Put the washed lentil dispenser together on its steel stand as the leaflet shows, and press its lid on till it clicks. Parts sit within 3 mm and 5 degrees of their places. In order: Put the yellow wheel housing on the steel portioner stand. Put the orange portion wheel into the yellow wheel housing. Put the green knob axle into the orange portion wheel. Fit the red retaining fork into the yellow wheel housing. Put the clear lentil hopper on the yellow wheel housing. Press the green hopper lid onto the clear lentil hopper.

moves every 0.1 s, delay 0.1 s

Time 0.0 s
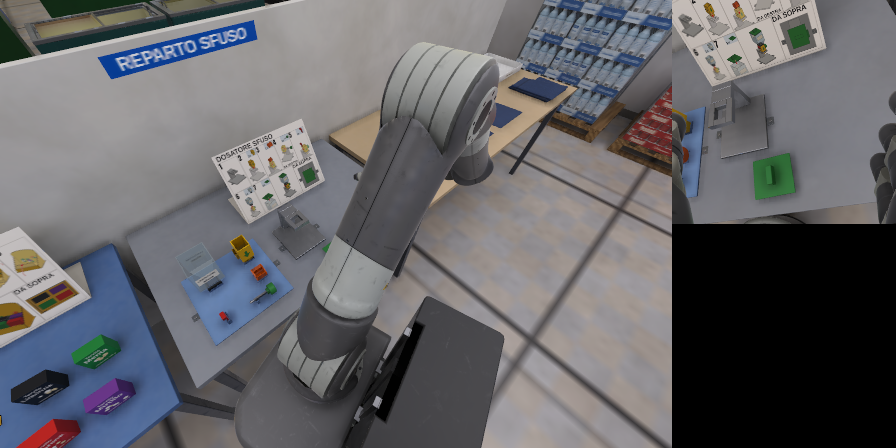C552 R538645415439559552578538549152t500408676i530590678m500590678r470590678e530539325

hold
B500500495
B500500483
B500500467
R502500499 B500500453
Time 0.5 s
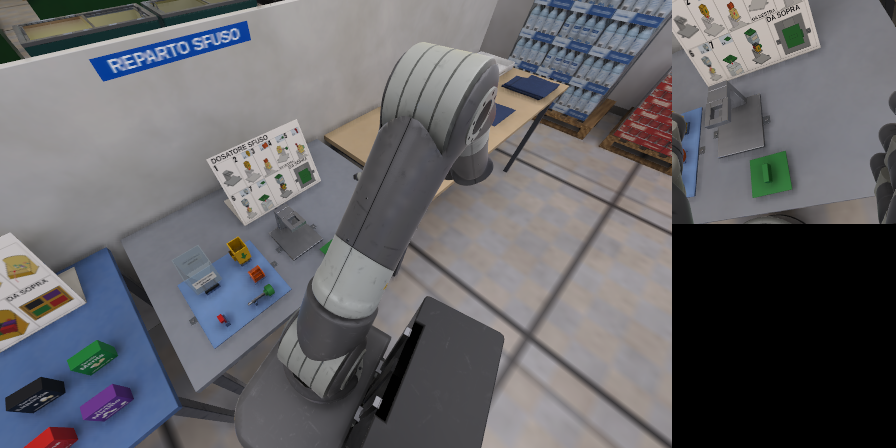C552 R538645415439559552578538549152t500408676i530590678m500590678r470590678e530539325

B500500442
B500500435
B500500432
B500500434
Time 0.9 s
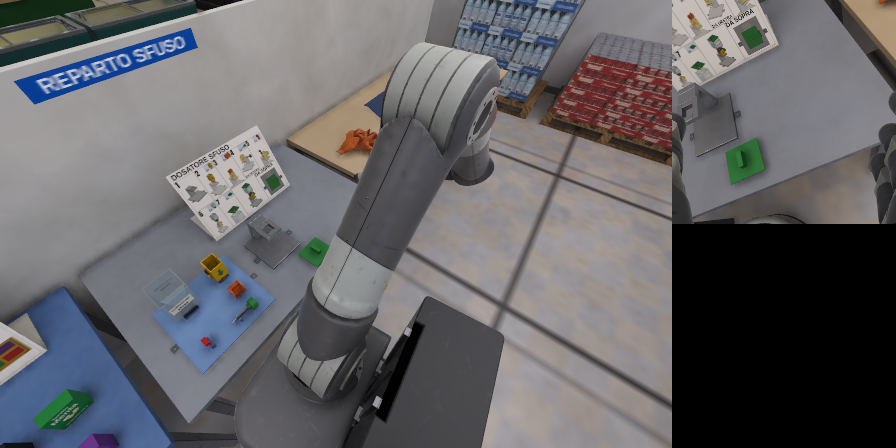C552 R538645415439559552578538549152t500408676i530590678m500590678r470590678e529539325

B500500441
B500500452
B500500465
B500500481
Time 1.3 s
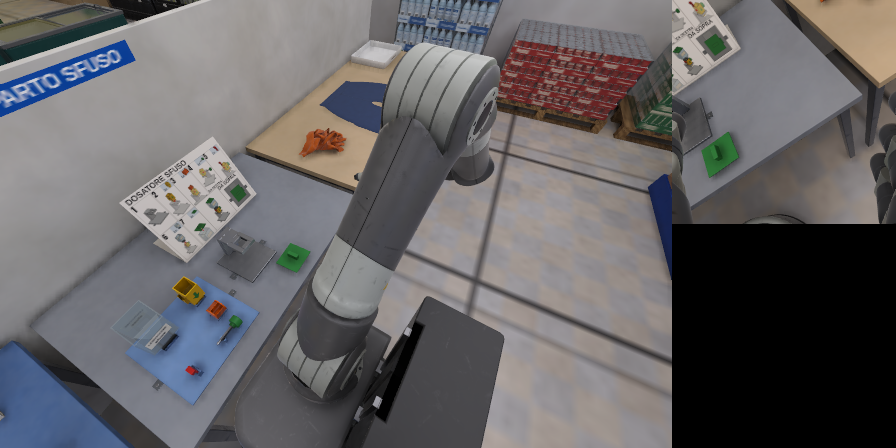C552 R538645415438559552578538549152t500408676i530590678m500590678r470590678e529539325

hold
R498500501
hold
hold
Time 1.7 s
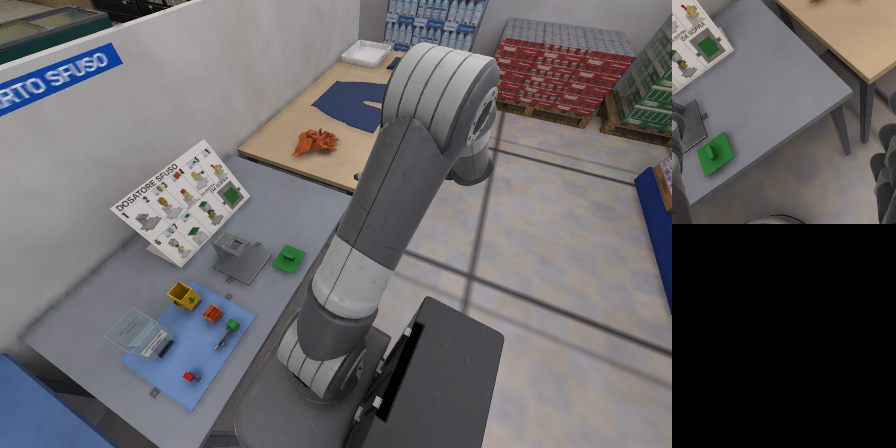C552 R538645415438559552578538549152t500408676i530590678m500590678r470590678e530539325

hold
hold
Ri500506497r500506497
Ri500517492r500517492
Ri500522488r500522488
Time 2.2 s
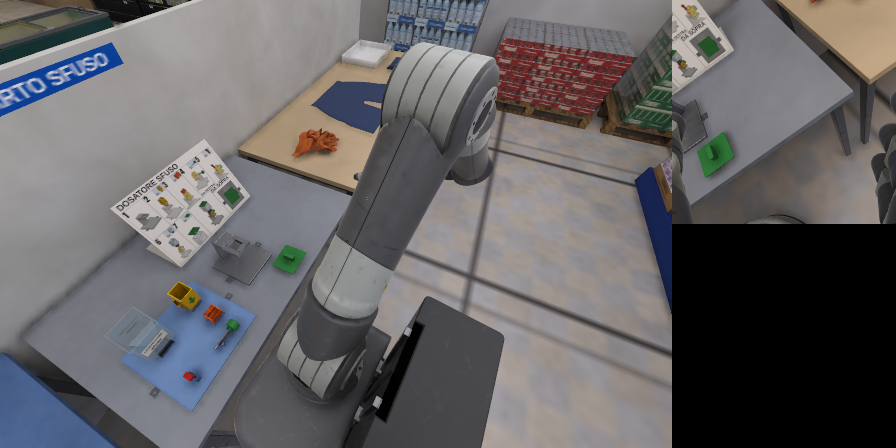C552 R538645415439559552578538549152t500408676i530593677m500590678r470593677e530539325

Ri500522487r500522487
Ri500517488r500517488
Ri500514489r500514489
Ri500508493r500508493
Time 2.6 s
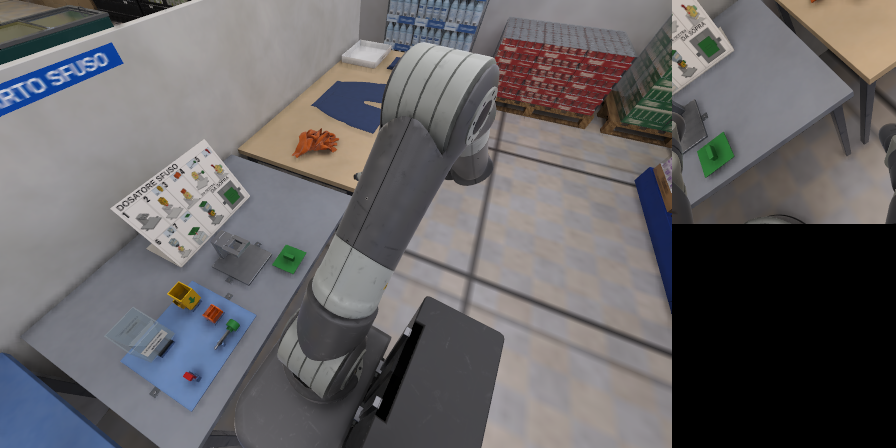C552 R538645415439559552578538549152t500407676i530618662m500590678r470618662e530539325

hold
R498500499t500504500m500496500
R489502495501499500500t500512500m500488500
R478505489501498499500
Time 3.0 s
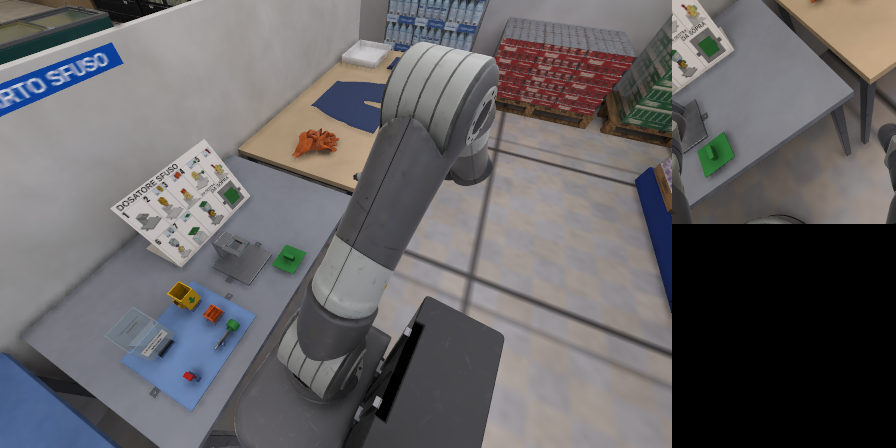C552 R537645414438559552578538550152t500410676i530624657m500588678r470624657e530539324

R466508483501497498500t500510499m500490499
R457510479502496498500t500508499m500490499
R453511477503495498500t500507500m500489500
R454511477502495498500t500507500m500488500
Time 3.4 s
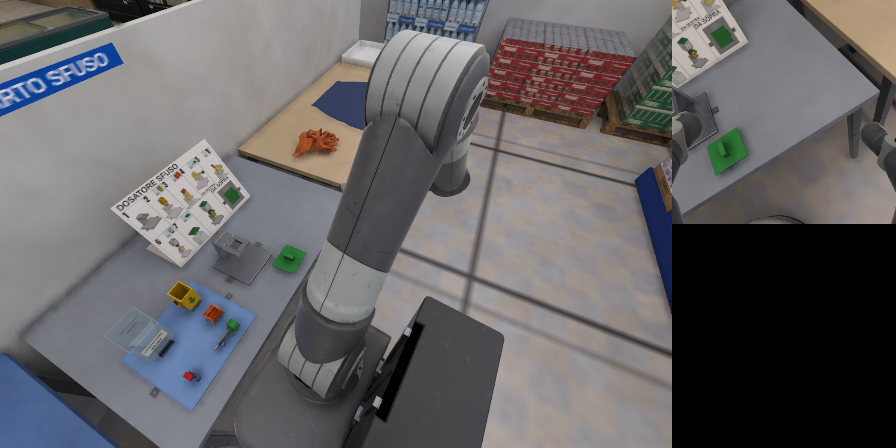C552 R521649407437559551577534555126t500423676i530624657m500572678r470624657e525535321

R454510477502495498500t500507500m500487500
R453510478502495498500t500507500m500488500
R453511478502495498500t500508500m500488500
R452511478502495498500t500508499m500488500
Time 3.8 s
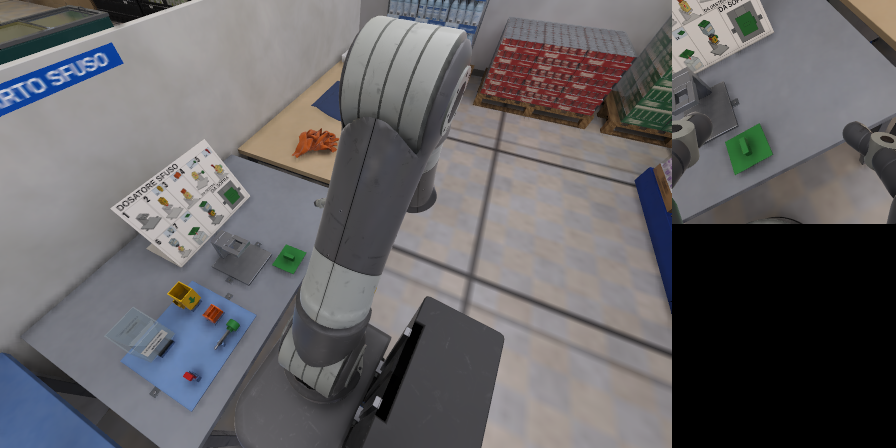C552 R501654397436559549574529561104t500430676i530624657m500558678r470624657e518531316

R452512481502495498500t500509500m500495500
R451512485502494497500t500509500m500495500
R450513494503494497500t500510500m500496500
R450513502503494498500t500510500e492504513
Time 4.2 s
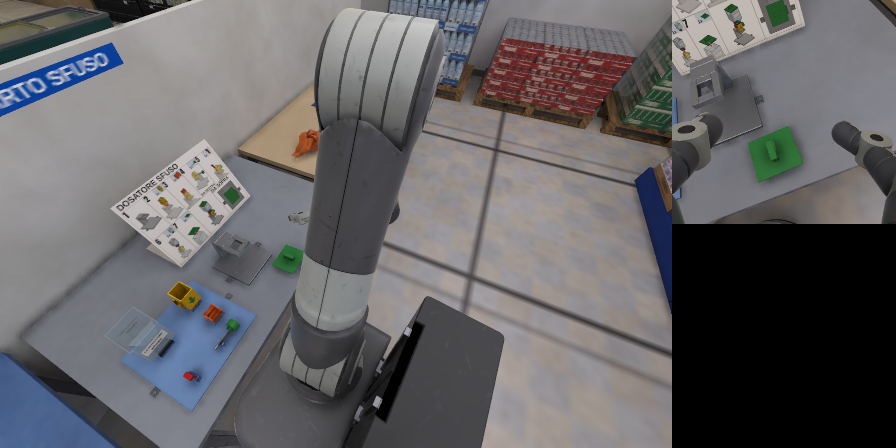C552 R479659389435560546569524568086t500439676i530624657m500549678r470624657e511529315

R449513504502495498500t500510500e492505516
R449511504502496498500t500501500m500495500
R448510501503496498500t500510499i500495504m500481497r500495504
R447509499503496498500t500501500i500501500m500499500r500501500
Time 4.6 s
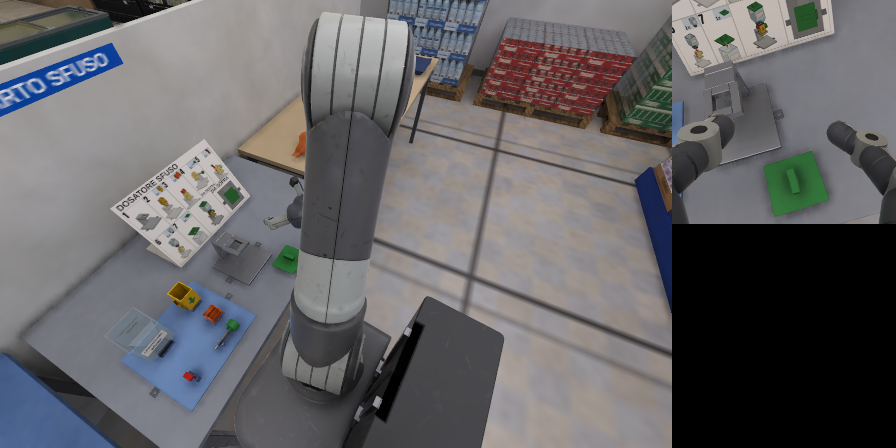C552 R453665390433561542564518575069t500448676i530624657m500541678r470624657e505532324

R448508495502496498500t500512499i500497503m500490499r500497503
R448508491502497498500t500501500i500502498m500510501r500502498
R449508488502497498500i500501499r500501499
R450508484502497498500m500509501
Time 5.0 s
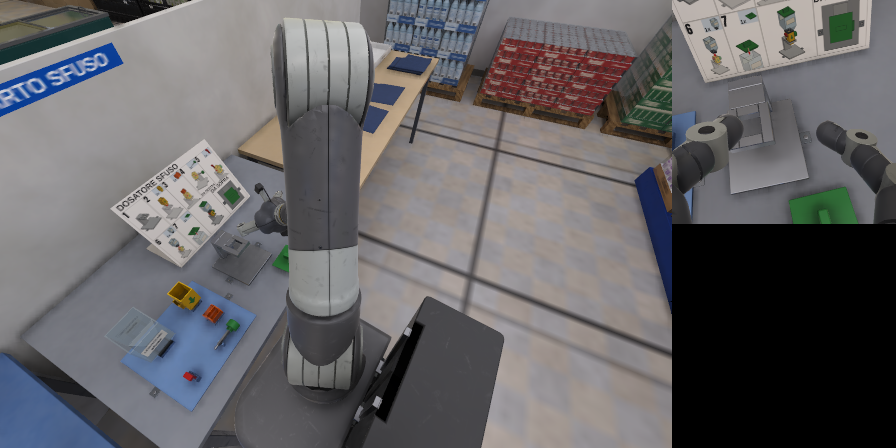C552 R433669387433562540561515578061t500455676i530623658m500539677r470623658e498534328

R452507481503497499500t500498500e474505506
R453507477502497499500e474505505
R454508473502497498500e470505501
R456509471502496498500
